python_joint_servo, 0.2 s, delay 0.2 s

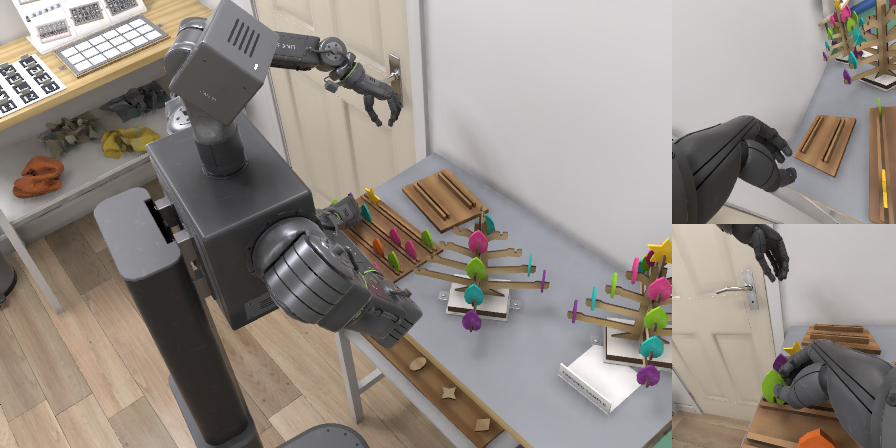R joints 30 -9 -92 80 -24 -54 125, 337 296 49, 6 73 -68, 100 0 8, 0, tips 12 37 103, 18 49 105, 5 48 105, -10 61 102, -23 63 92. L joints 103 74 -125 91 -47 35 137, 517 358 182, -2 -21 -98, -82 57 -11, 14, tips 10 -28 104, 18 -55 105, 3 -54 105, -10 -61 102, -23 -63 92. Torso joints 844. Base. Camera -123 -820 1139, 27 68 -69, 87 -48 -13
right.servo_j([0.525, -0.155, -1.600, 1.404, -0.414, -0.949, 2.188])
right.gripper.move(0.000)
right.move_thumb(0.012, 0.037, 0.103)
right.move_index(0.018, 0.049, 0.105)
right.move_middle(0.005, 0.048, 0.105)
right.move_ring(-0.010, 0.061, 0.102)
right.move_little(-0.023, 0.063, 0.092)
left.servo_j([1.799, 1.296, -2.176, 1.588, -0.822, 0.611, 2.385])
left.gripper.move(0.014)
left.move_thumb(0.010, -0.028, 0.104)
left.move_index(0.018, -0.055, 0.105)
left.move_middle(0.003, -0.054, 0.105)
left.move_ring(-0.010, -0.061, 0.102)
left.move_little(-0.023, -0.063, 0.092)
torso.move(0.844)
base.move(0.000, 0.000, 0.000)

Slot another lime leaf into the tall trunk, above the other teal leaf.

right.servo_j([0.562, -0.131, -1.569, 1.530, -0.335, -1.017, 2.110])
right.gripper.move(0.001)
right.move_thumb(0.013, 0.048, 0.098)
right.move_index(0.018, 0.045, 0.104)
right.move_middle(0.005, 0.043, 0.103)
left.move_ring(-0.010, -0.062, 0.102)
left.move_little(-0.023, -0.064, 0.092)
